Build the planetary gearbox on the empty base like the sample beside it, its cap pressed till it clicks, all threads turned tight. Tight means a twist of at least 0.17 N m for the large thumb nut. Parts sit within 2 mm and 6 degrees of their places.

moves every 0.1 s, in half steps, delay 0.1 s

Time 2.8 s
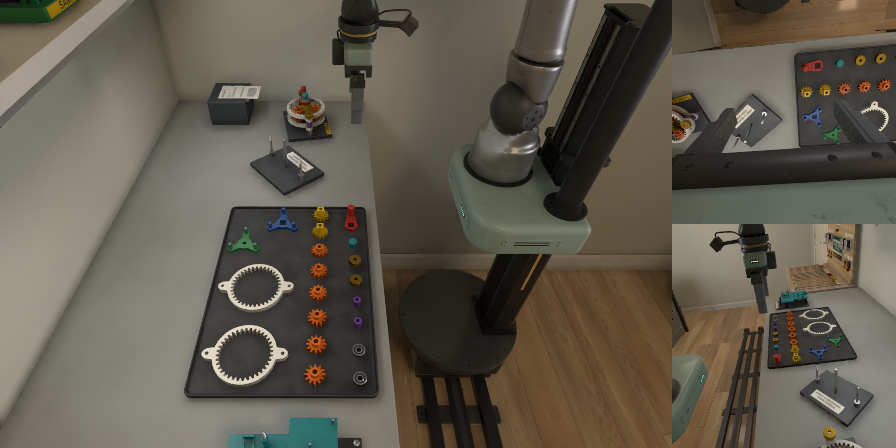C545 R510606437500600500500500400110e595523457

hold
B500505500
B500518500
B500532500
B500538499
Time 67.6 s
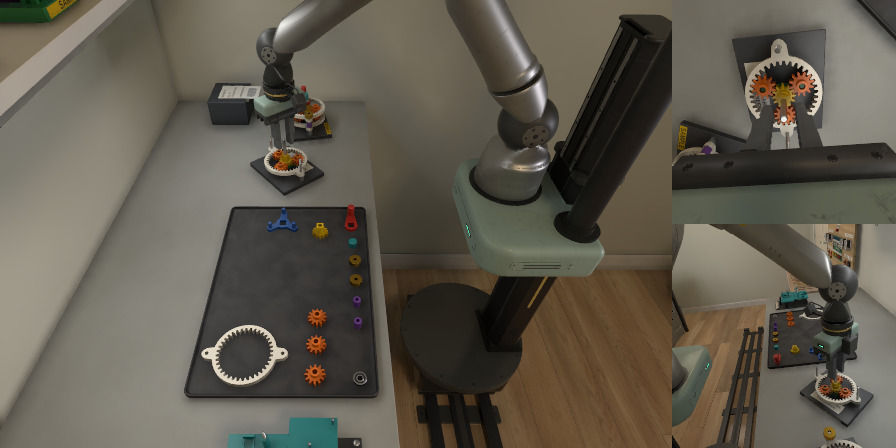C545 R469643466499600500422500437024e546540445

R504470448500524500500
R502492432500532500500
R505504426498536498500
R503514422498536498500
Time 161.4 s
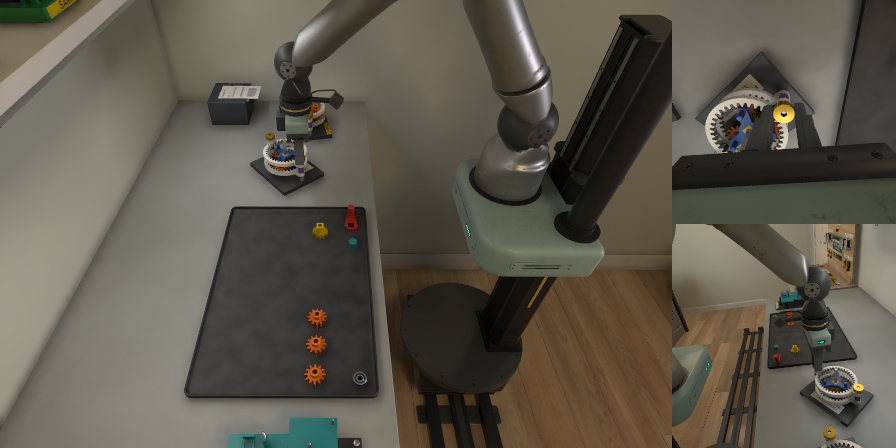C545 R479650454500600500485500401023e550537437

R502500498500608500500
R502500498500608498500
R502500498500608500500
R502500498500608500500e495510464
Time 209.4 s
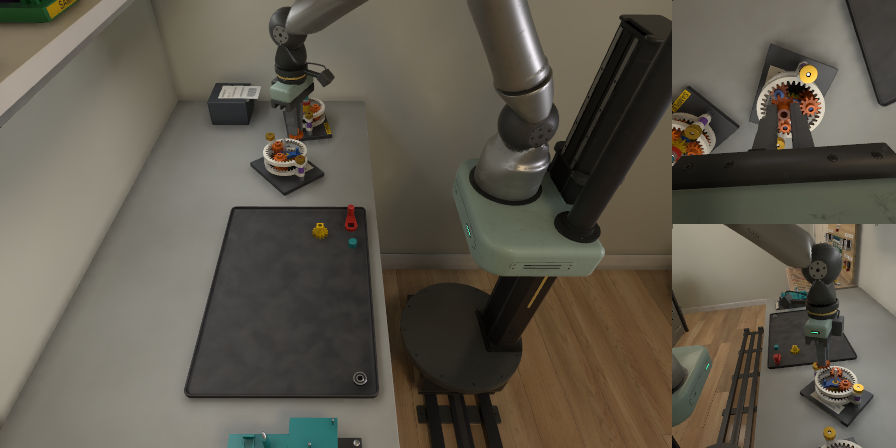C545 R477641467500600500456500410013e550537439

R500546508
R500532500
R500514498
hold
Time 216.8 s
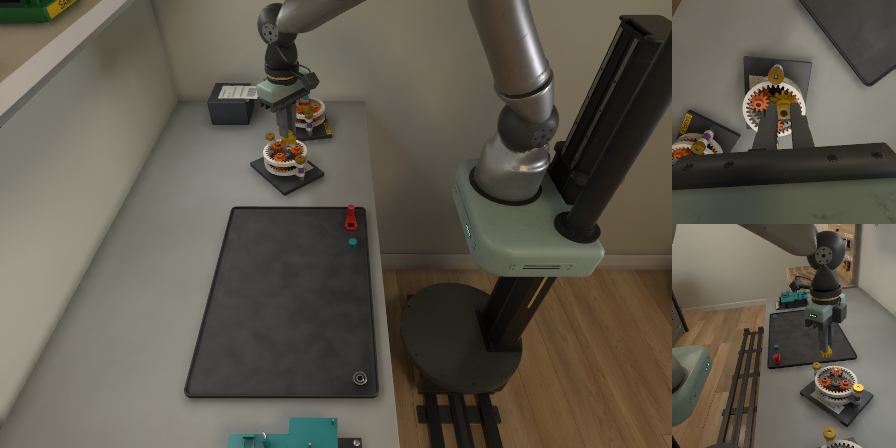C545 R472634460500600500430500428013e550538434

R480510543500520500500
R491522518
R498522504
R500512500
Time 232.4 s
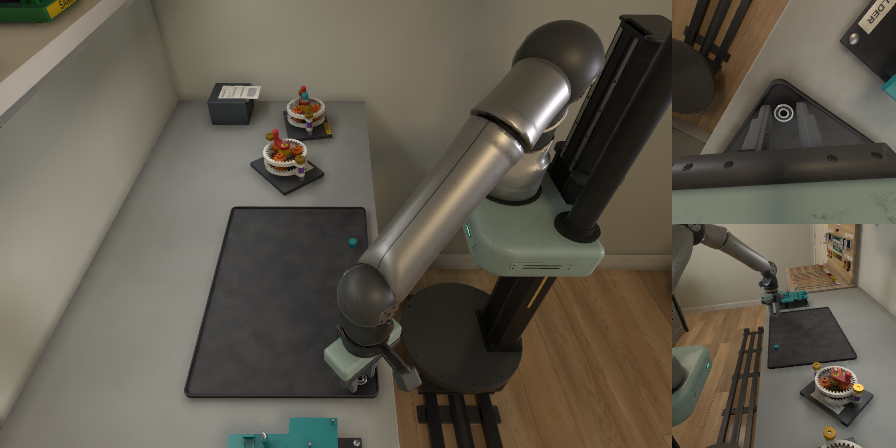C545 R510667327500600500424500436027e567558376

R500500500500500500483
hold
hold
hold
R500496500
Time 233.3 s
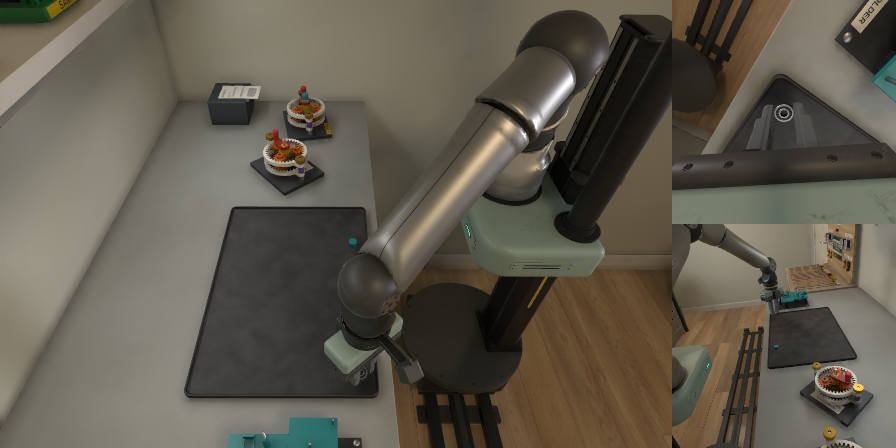C545 R510660329500600500424500435021e569554379

R477458573
R473474593
R468482601
R468484603
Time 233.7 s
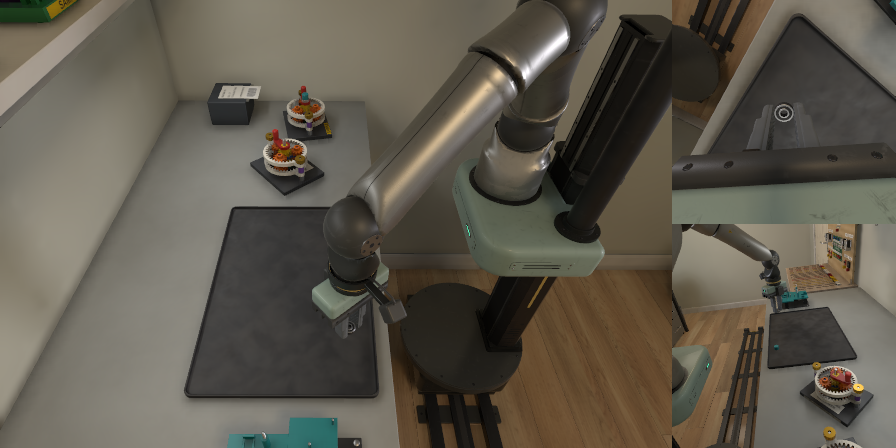C545 R504653349500600500423500436021e568545391

R468484603
R470482603
R470482601
R468482601
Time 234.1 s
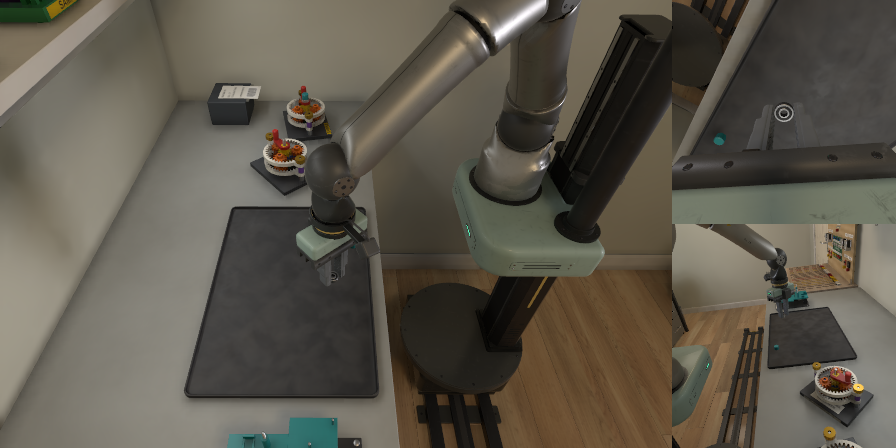C545 R497649372500600500424500436021e566539402

R468484601
R468484603
R470482603e493490534
R470482601
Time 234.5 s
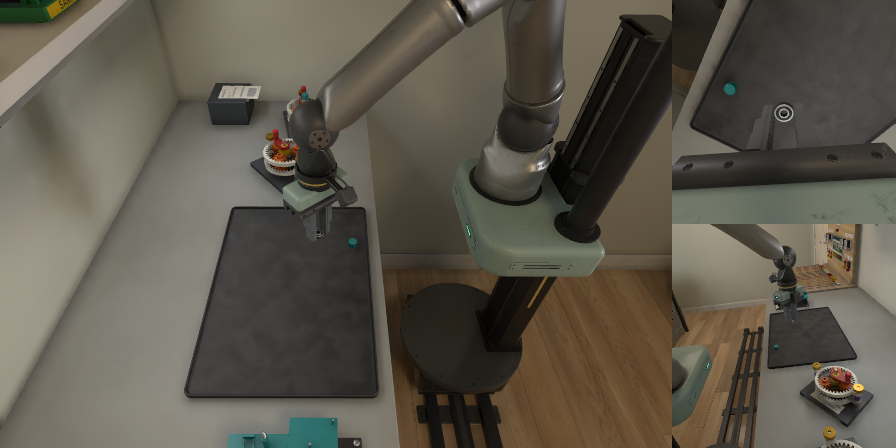C545 R490645395500600500424500436021e564536411

R470484601
R468484603
R468482603
R468482601
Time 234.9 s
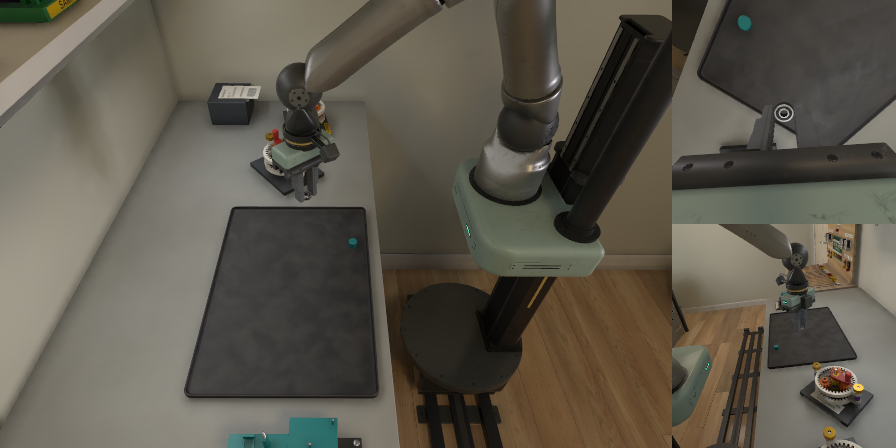C545 R484641418500600500424500436021e561534419

R468484601
R468486601
R470488603
R468488603
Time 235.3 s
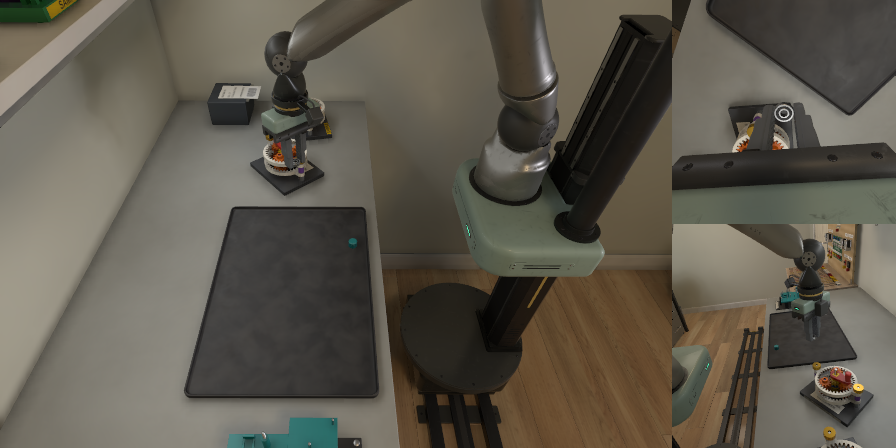C545 R477638441500600500424500436021e555536427

R468492601
R470498599
R475504583
R482512563
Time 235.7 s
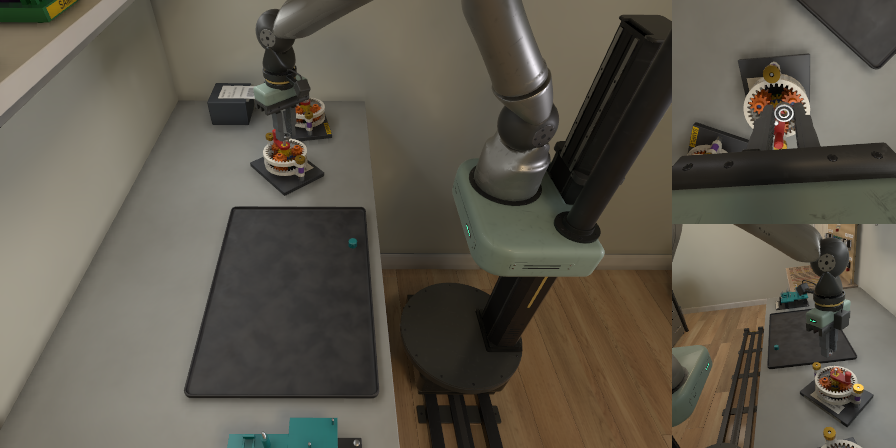C545 R471637462500600500424500436021e547539434

R489526534
R496532510
R500522498
hold
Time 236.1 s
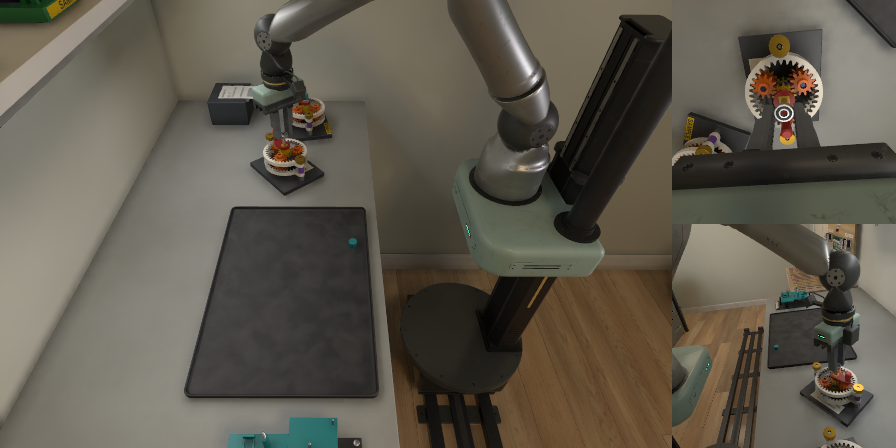C545 R469643466500600500424500436021e543542435

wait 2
R500500500
R500502500
R500506500
R500508500
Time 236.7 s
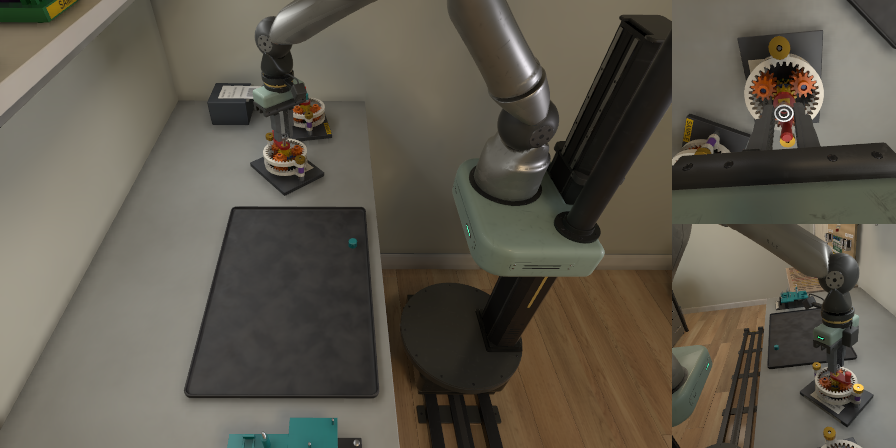C545 R469643466500600500424500436021e543542435

R500508500
R500510500
R500510500
R500510500
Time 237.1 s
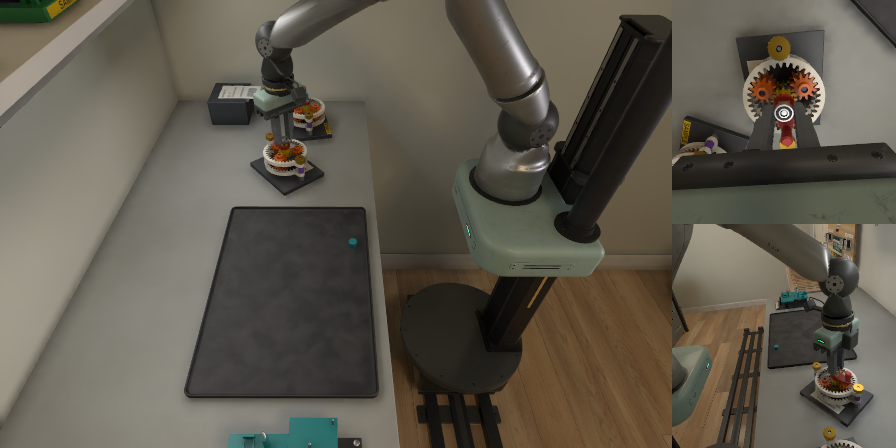C545 R469645466500600500424500436021e542543435

R500510500
R500510500e494506492
R500508500
hold
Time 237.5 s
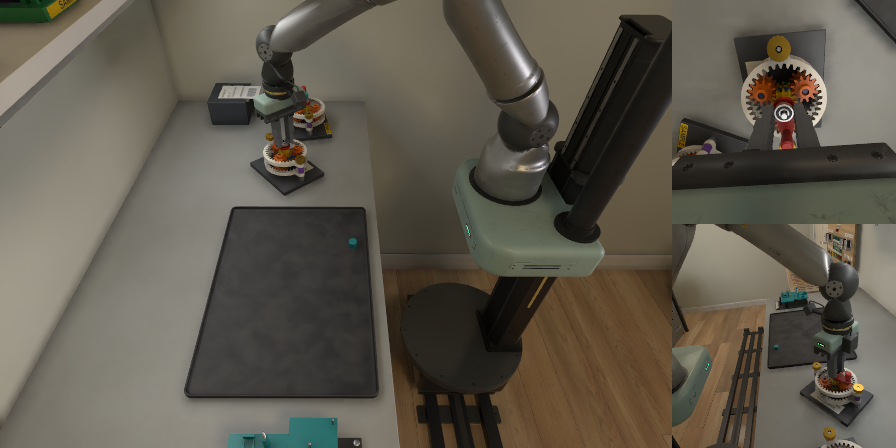C545 R469647466500600500424500436021e541544434

hold
hold
hold
R500500500500500500510
R500500500500500500507
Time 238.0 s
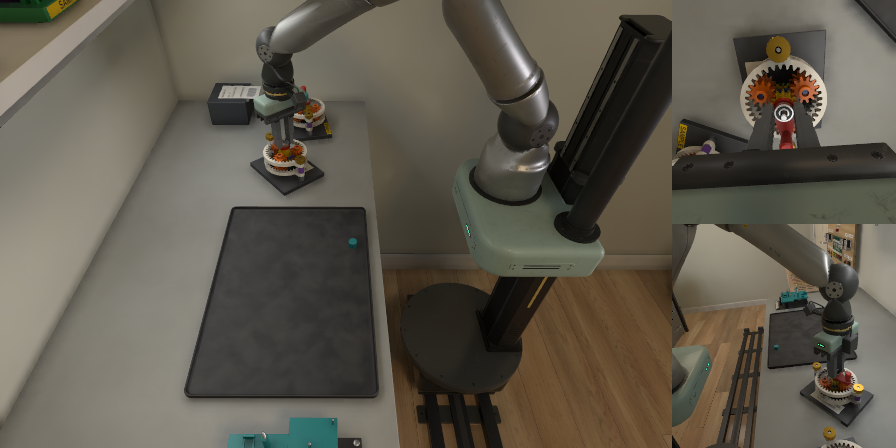C545 R469647466500600500424500436021e541544434

hold
hold
R500492500
R500476500
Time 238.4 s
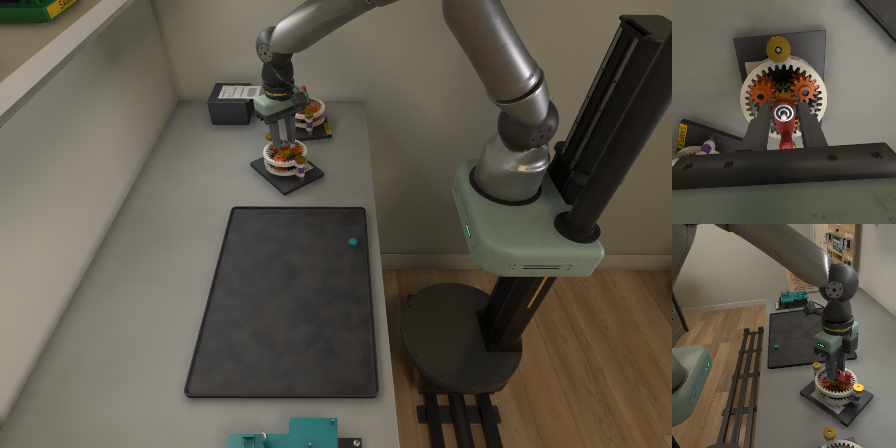C545 R469647466500600500424500436028e541543434

R502460496
R508452488
R519460469500496500500
R534480443500492500500
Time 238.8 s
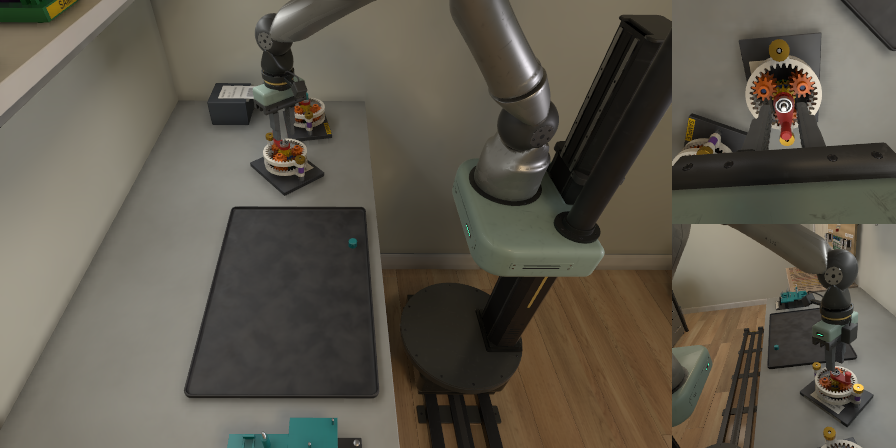C545 R471638464500600500424500435028e547539433

R545498426500492500500
R551506420500492500500
R553512418500490500500
R553520418500490498500
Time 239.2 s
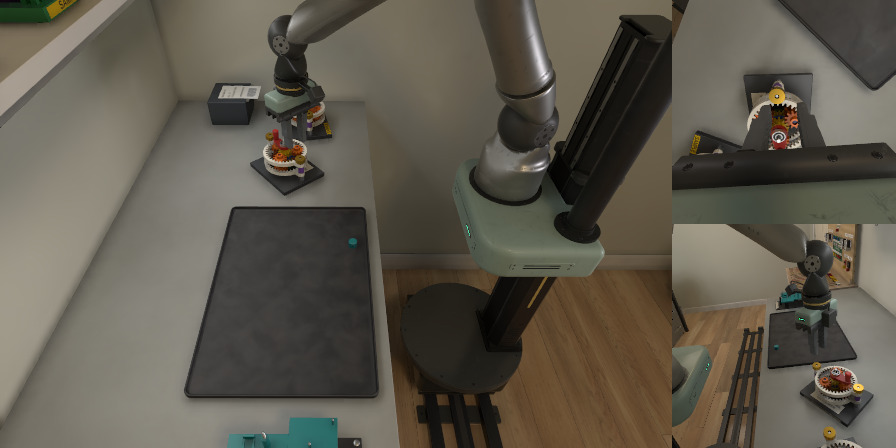C545 R481638448499600500428499430028e559533429

R551526418500490498500
R551530420500490500500
R551532420500492500500
R549532422498492500500
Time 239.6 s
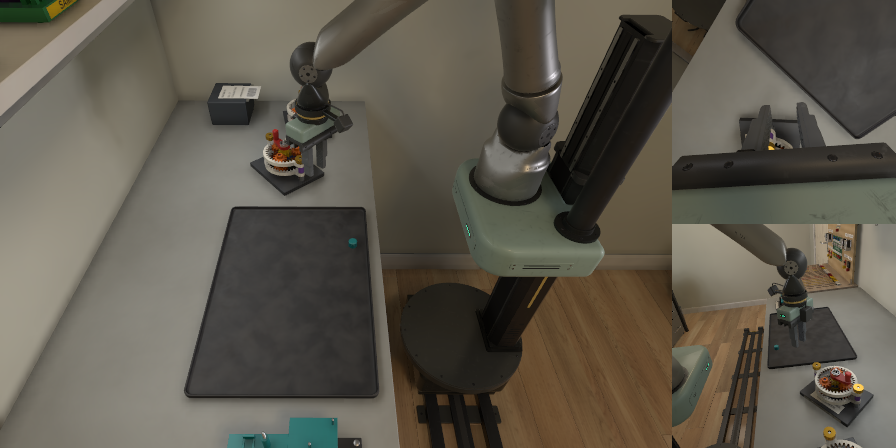C545 R492644429500600500434500425028e565531425

R549534422498490500500
R551534422500490500500
R549534422500492500500
R545538428500492498500
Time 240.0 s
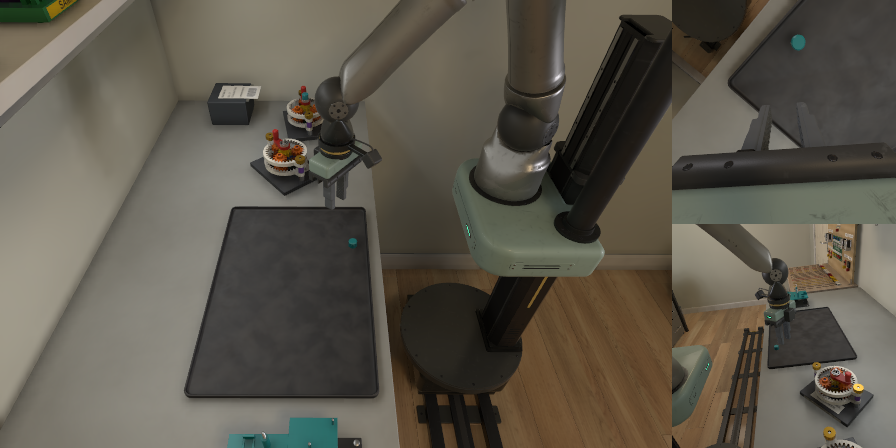C545 R503652411499600500439500420028e569531420

R536540443500494498500
R521536469500496500500
R508524488
R502512496
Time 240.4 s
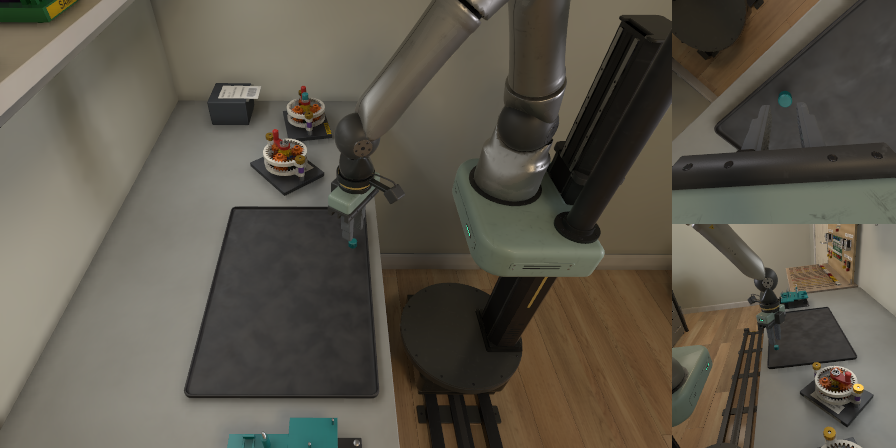C545 R510660401500600501443500418028e567533415

hold
hold
hold
R498510502500500500497
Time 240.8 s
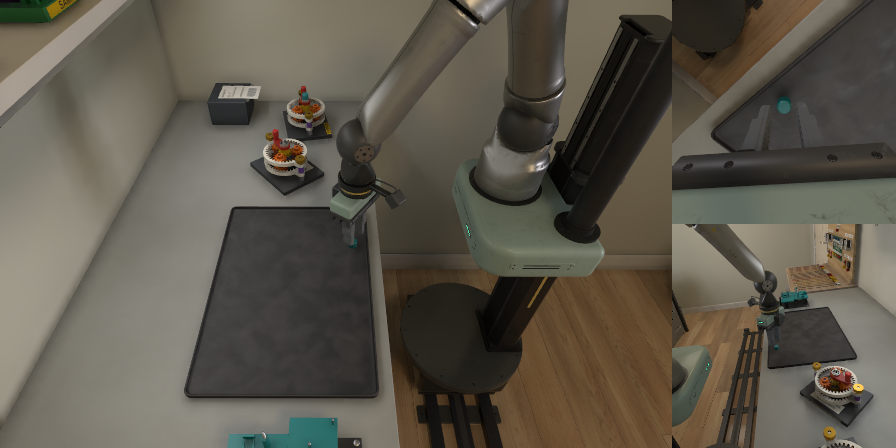C545 R510661401500600500443500418028e567533415

R498522502
R498526500
R500524500
R500514500
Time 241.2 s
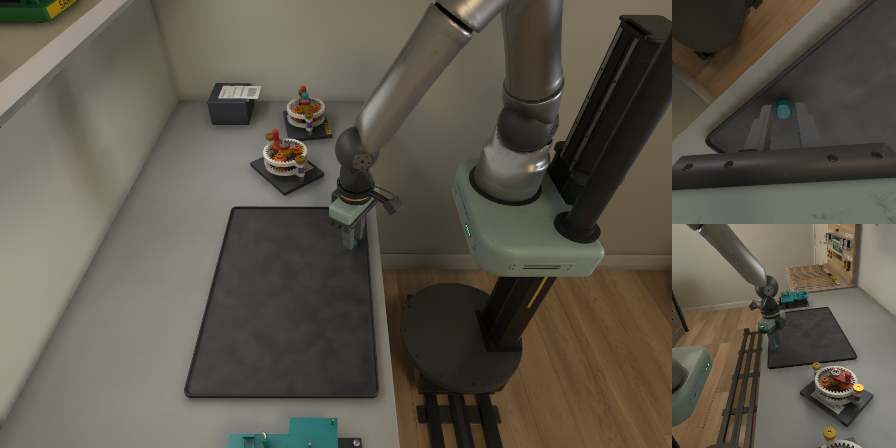C545 R510666401500600500443500418025e563535413

hold
R500500500
R500500500500500500483
hold
